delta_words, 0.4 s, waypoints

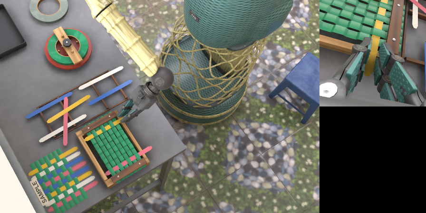R -28 1629 646, -60 70 -39, -55 0 84, 16. Base. Camera 1684, 6 92 39, 100 -7 0

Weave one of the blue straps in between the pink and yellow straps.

R right 0 tipaway 0 open 15 B500500500
